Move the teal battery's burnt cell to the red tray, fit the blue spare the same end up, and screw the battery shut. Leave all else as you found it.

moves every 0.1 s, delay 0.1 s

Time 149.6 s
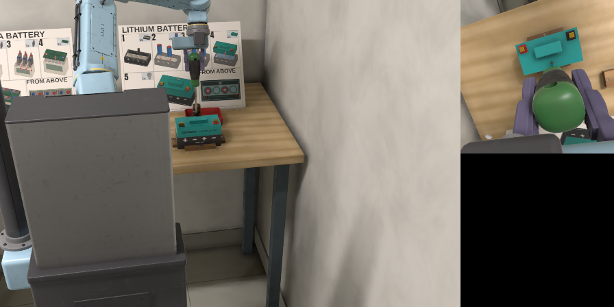C531 R479656623506590457401501488032e417590593

R499496507500453500500
R497498508500443499500
R496499509500442499500
R495499508500441500500
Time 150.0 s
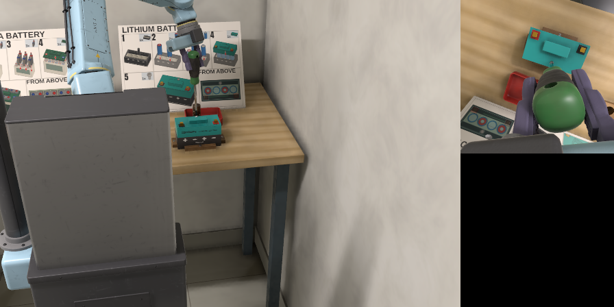C531 R479654626532590470431501428032e410583587

R494499507499441500500
R492498504500441500500
R491499503500443500500
R492499501500448500500
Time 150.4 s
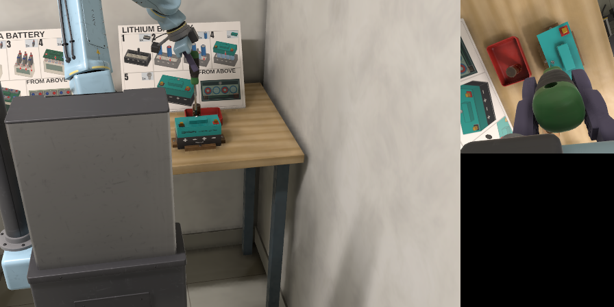C531 R476654628543590505511501401032e411568572

R493499500500455499500
R493498499500459499500
R495498498500465500500
R497499498500471501500
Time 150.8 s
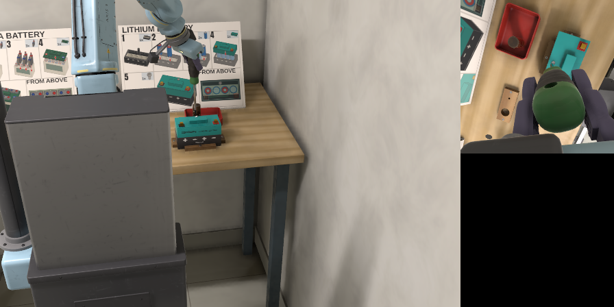C531 R473654628532590531570500428032e425557559

R497500497500474500500e529493485
R497499497500474500500e525495487
R497500497500475500500
R499500497500477500500e526498489
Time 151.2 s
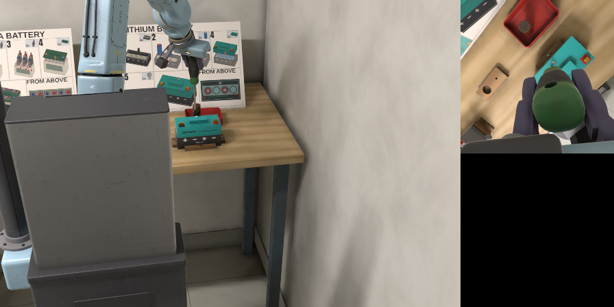C531 R472654627517590540592500461032e438554552

R499499497500478500500
R498499497500478500500
R499499497501478500500
R499500497501476500500
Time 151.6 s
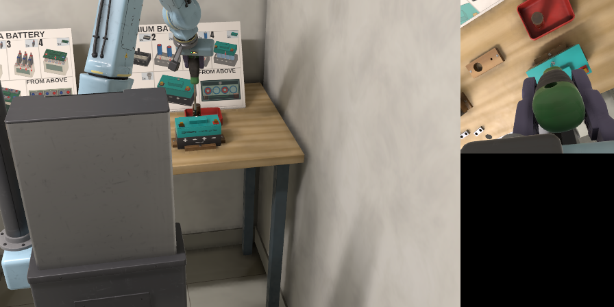C531 R471654626503590544600500493032e449553547

R500500496500472500500
R500500495500469500500e528506494
R501500495500468500500
R501500495500462500500
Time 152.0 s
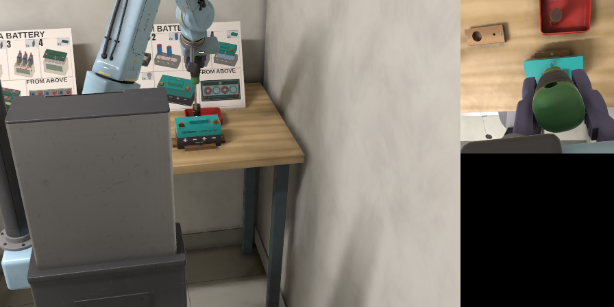C531 R471654624487590542596500530032e461555544

R502500494500455500500
R504500493500449500500
R505501493500444500500
R507501494500442499500
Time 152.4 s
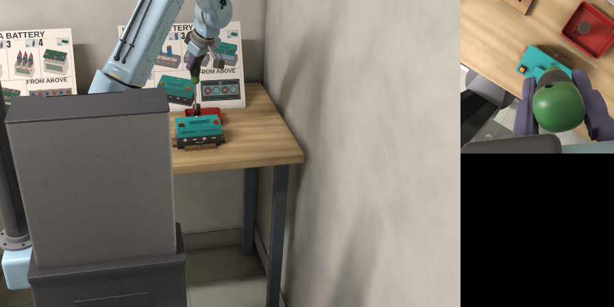C531 R471654622464590525558500581032e475561544

R508501496500442499500
R507501498499455500500
R504501499499478500500
hold
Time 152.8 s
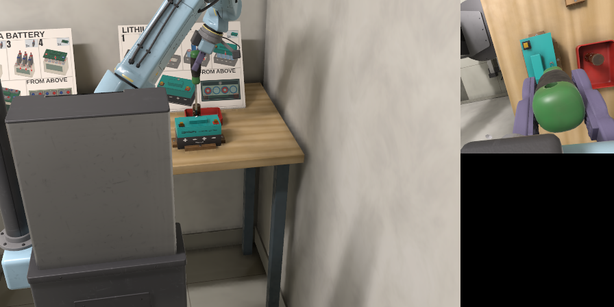C531 R475655620457590490479501598032e487572552

hold
hold
R500505500
R499508500500504500500
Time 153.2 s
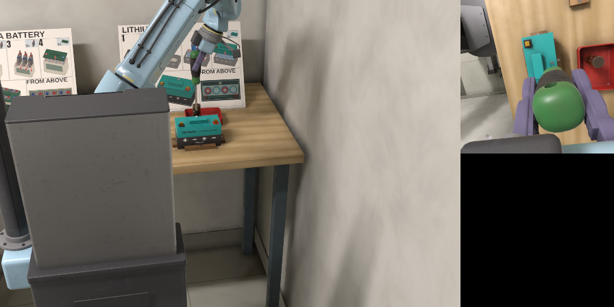C531 R475655620457590489477501597032e487572553

R496507502500524500500
R493502502500546500500
R493500503500557500500
R493500506499558501500
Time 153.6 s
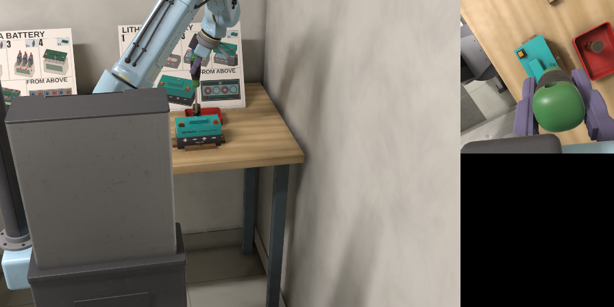C531 R473657621457590510523500597032e484569549

R495500507499555501500
R496500506499552501500
R497500506499546501500
R498500505499538501500
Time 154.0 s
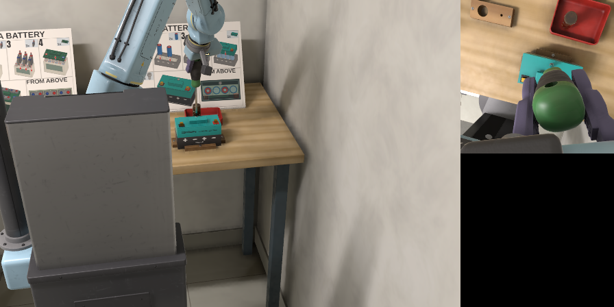C531 R471657623478590538586500551032e471559544

R499500504499533501500
R499501504499531501500
R499501504499529502500
R500501504499527502500
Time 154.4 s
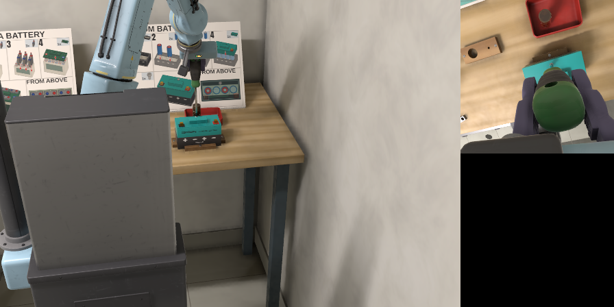C531 R471657625499590544600499504032e457555547

R500501503499526502500e475500511
R499501503499525502500
R500501503500526502500e474502512
R500501503500526502500
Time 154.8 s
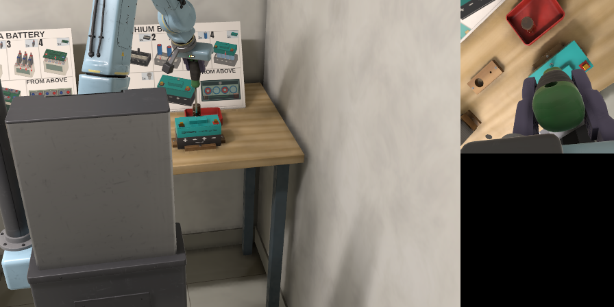C531 R472657627516590542594500466032e444554551

R500501503500526502500e475505514
R500501503500527502500e477506514
R501501503500529502500
R502502502501533502500
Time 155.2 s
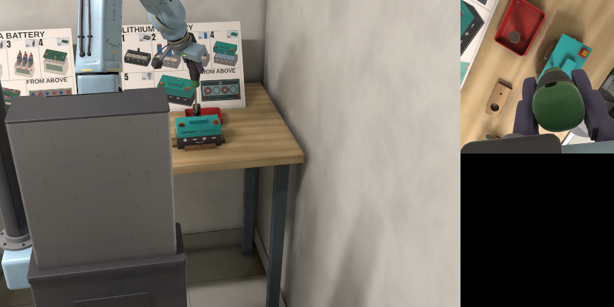C531 R474657628531589532573499431032e431556557

R503502502501538502500
R504502502501543502500e472521526
R506502501501550502500
R508502498501556501500
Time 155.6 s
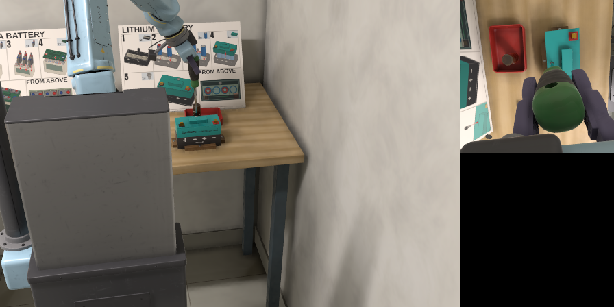C531 R475657628543590513530500405032e417563567

R508503497501558500500
R507503495501558500500
R506503493501558499500
R504503491500558499500
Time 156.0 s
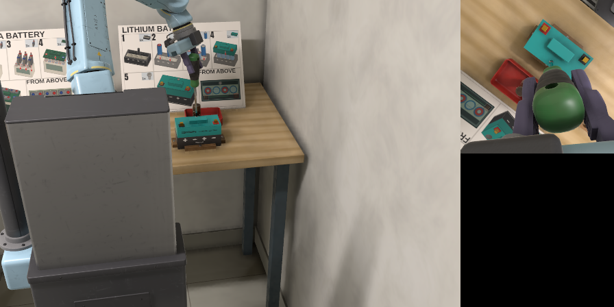C531 R478656627537590478448500415032e411577582

R502503491500558499500
R501503492499550499500
R500503495499527499500
hold
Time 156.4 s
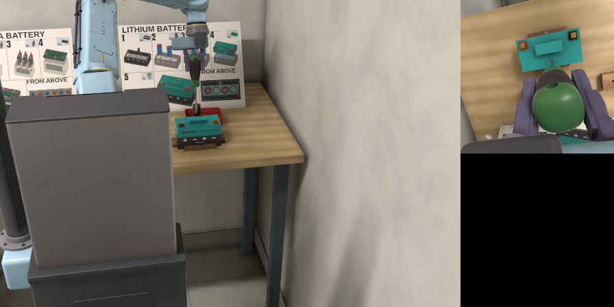C531 R479656624506590458401500485032e417588592

hold
hold
R500498499
R500493500499496499500
R500492503500475499500
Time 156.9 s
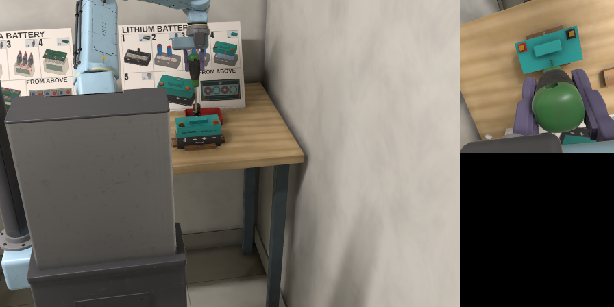C531 R479656623506591458401501487032e418588592

R499495507500453500500
R496498509500443500500
R496499509500442500500
R495499507500441500500
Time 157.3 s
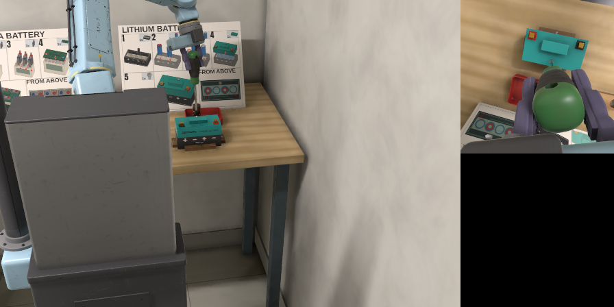C531 R479654626528590468423501436032e412581586

R493499506500442499500
R491499505500441499500
R490499503499443500500
R492499501500448500500
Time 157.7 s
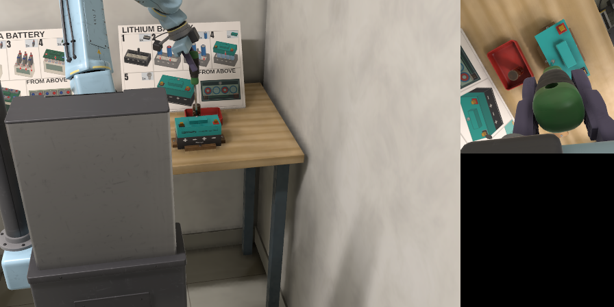C531 R477654628543590496489501401032e413567571

R494499499500455500500
R494499499500459500500
R495499498500466500500
R496499498500471500500
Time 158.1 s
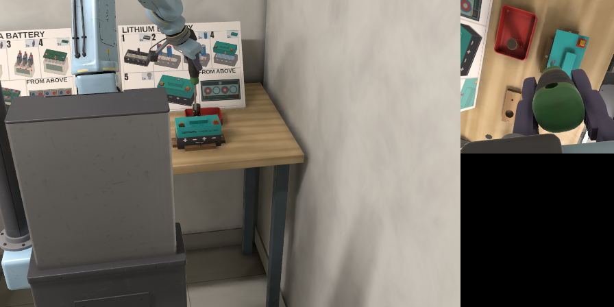C531 R473654628532590528565501424032e427557558

R496499497500474500500
R497499497500474500500e526495486
R498500497500475500500
R498500497500475500500e524498490
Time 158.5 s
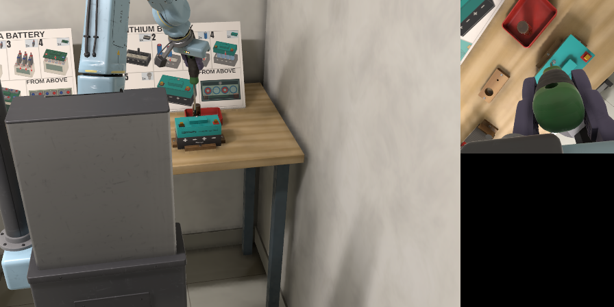C531 R472654627518590539590501457032e439554552

R499499496500476500500
R499499497500476500500
R499500497500476500500
R499501496500473500500
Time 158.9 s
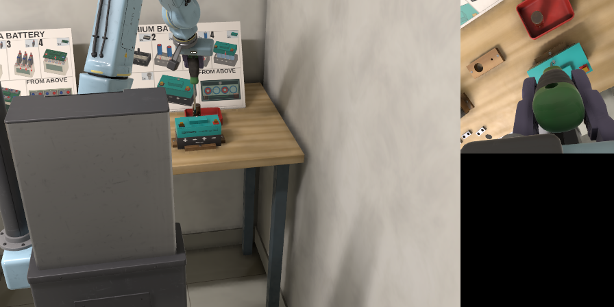C531 R471654626503590543600500492032e450553547

R500500495500470500500
R501500495500468500500e528507494
R500500495500464500500e528510497
R501500494500458500500e532513499
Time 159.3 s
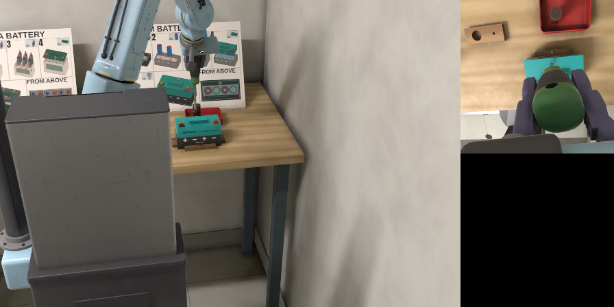C531 R471654624485591540594500535032e463555544

R504500493500452500500
R505501494500447500500
R506501494500443500500
R508501495500442500500
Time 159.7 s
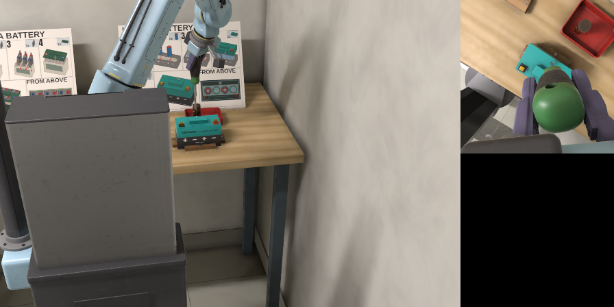C531 R471654622465591524558501582032e477562545

R508501496500446500500
R505501499499467500500
hold
R500500500500498499500
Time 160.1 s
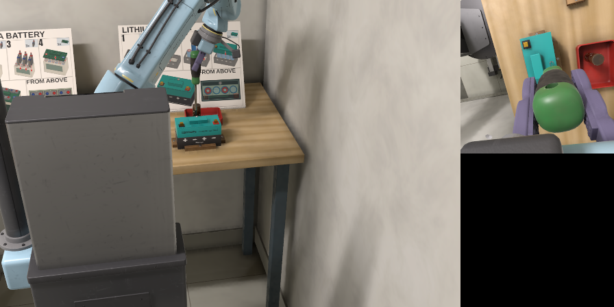C531 R475654620458590490479501598032e487572553

R500500500
hold
R500500499
R500501499
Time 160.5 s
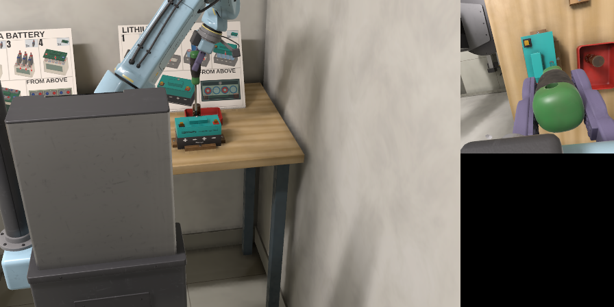C531 R474655620459590489477501597032e486572553

R500505500501500499500
R500508500501504499500
R497506501500523500500
R494501502500544501500
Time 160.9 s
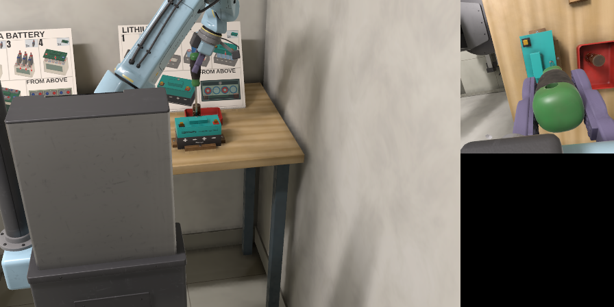C531 R474657620459591491479501598032e486572553

R493500503500554501500
R493500505499555500500
R494500506499554501500
R495500507499552501500
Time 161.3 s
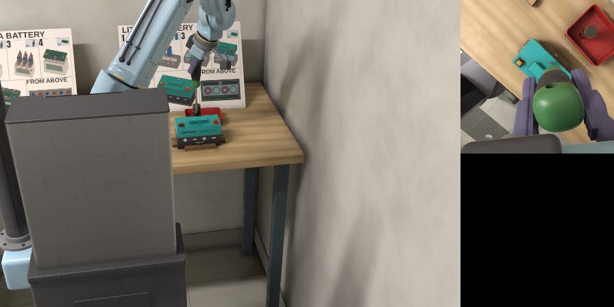C531 R472657621464591522550500586032e478563546

R497500506499547501500
R498500506498541501500
R499500505499537501500
R499500504499533501500
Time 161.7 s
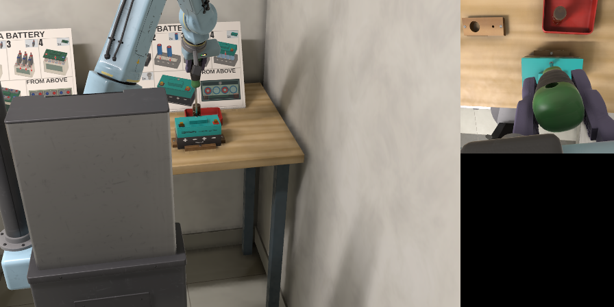C531 R471657624486590540595500533032e463556545

R499501504499529502500
R500501504499527502500
R499501504499527502500e472500512
R499501504499528502500e474501512
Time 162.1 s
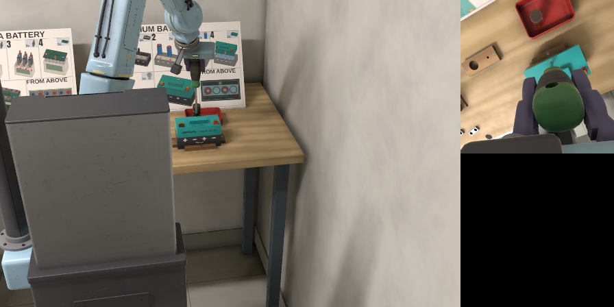C531 R472657626506590542599500487032e449554549

R500501503500528502500e474503513
R500501503500528502500e474504514
R500501504500529502500
R501502504500531502500e474508517
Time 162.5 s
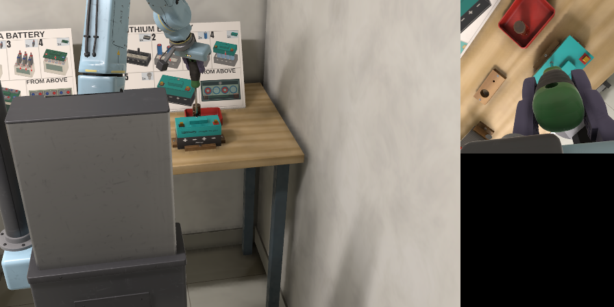C531 R473657627523590537586499449032e436555555

R502501503501534502500e473511518
R503501502501535503500
R501501502501527502500
R499501501501514502500
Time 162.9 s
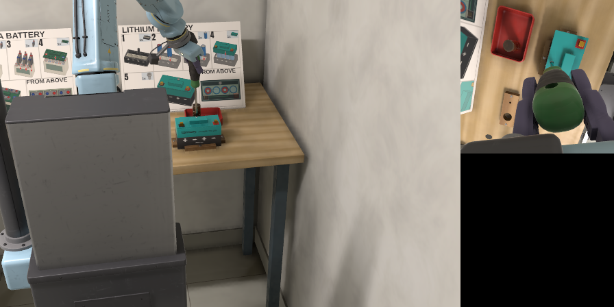C531 R474657628535590524558499419032e424559562

hold
R498501501
hold
R497501501501497502500
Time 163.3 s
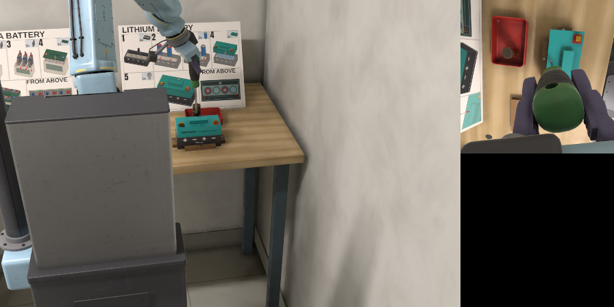C531 R475657628539590518544499410032e421561564

R497501501501491502500
R497501501501490502500
hold
R497497501
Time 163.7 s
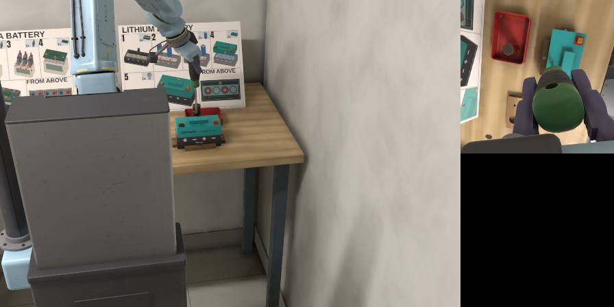C531 R475657628537590522551500414032e423559562

R497492501
R499482501501503501500
R502471500500509501500
R503472501500520500500
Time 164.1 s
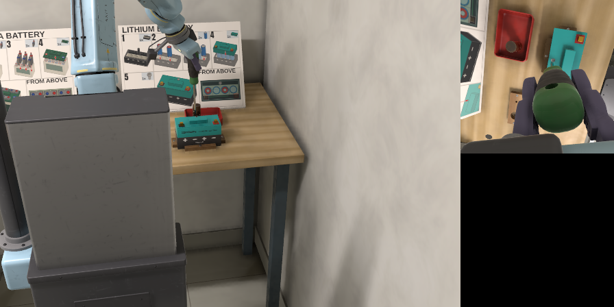C531 R474653628536591522551501414032e424558560

R505481500500533500500
R506490501499544500500
R509491500499549500500
R513491504499551500500
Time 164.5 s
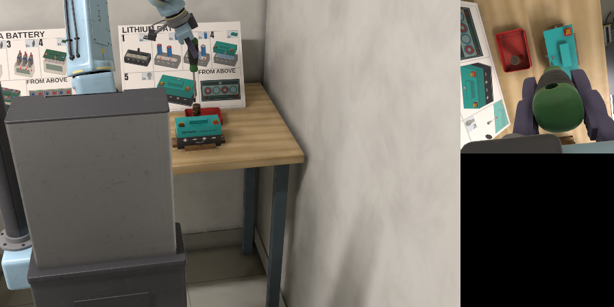C531 R476644628541591508516502401032e417561564

R518492510500551500500
R528496514503549503500e526533542
R539501512509547508500e546526532
R546510503517537514500
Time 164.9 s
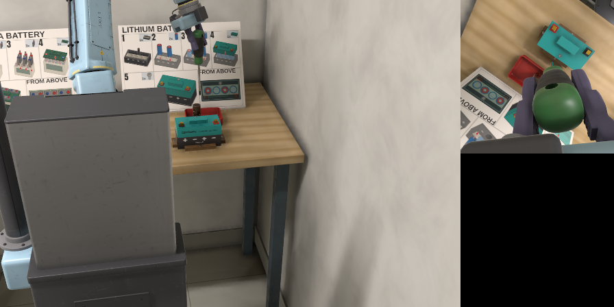C531 R483640632532592476437502422032e419575581

R544521491526520517500
R541528482531508518500
R536531483531504516500
R532535488529503515500
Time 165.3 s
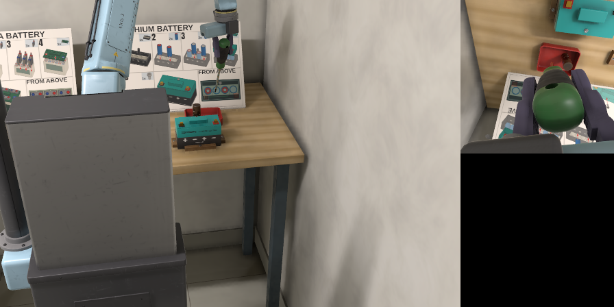C531 R500646631506600496413503450032e440573580

R528536490527502514500
R526539492527502513500
R524544495527502513500
R523548497528502514500e566531493
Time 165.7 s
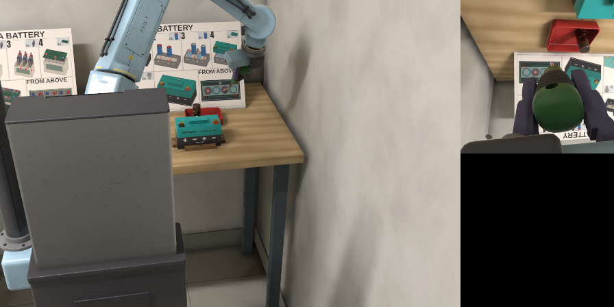C531 R513661626485592537410503456032e463573573

R521552502529503514500
R519557506528503514500
R514558506522502511500e562561491
R508554504515501506500e546555493
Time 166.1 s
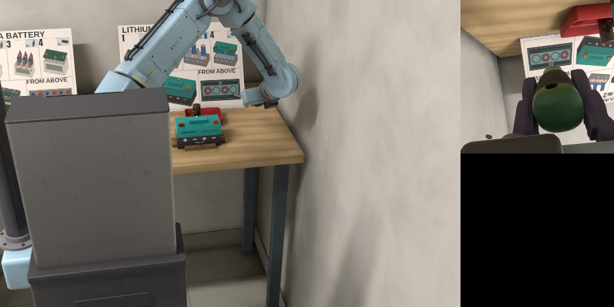C531 R523685627469560574408501461031e492591571

R502545502508501503500e528544499
R500538501e515533503
R500529500
R500521499
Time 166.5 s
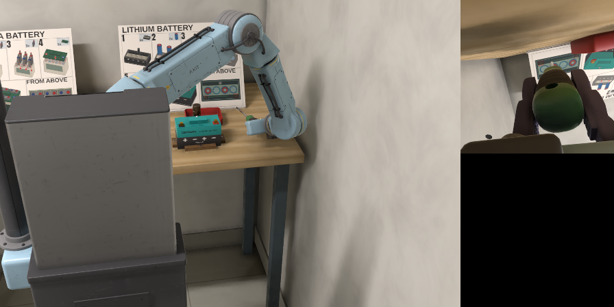C531 R525706629467547582407500462031e505611570

R500512499
hold
hold
R499500500500500500519
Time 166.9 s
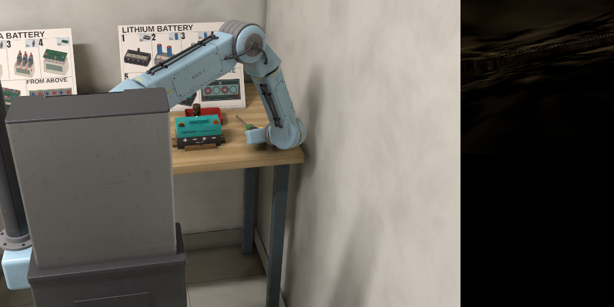C531 R525711629467547582407500462031e507616571

hold
hold
hold
hold
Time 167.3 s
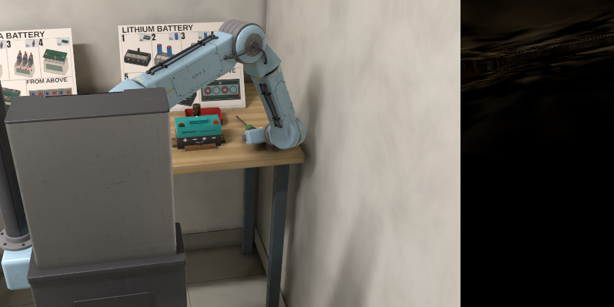C531 R525711629467547582407500462051e507616571

R501500501
R503500501
R503500501
hold
hold
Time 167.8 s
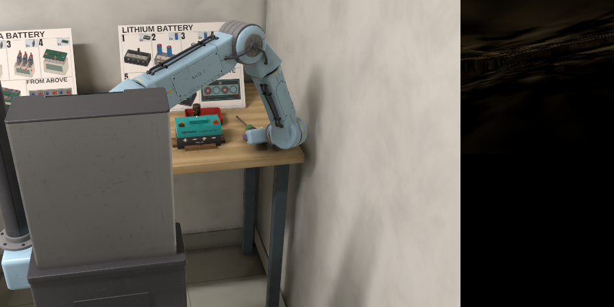C531 R526711629467547582407500462051e507616571

R500482499
R499463497
R496452489
R493451481
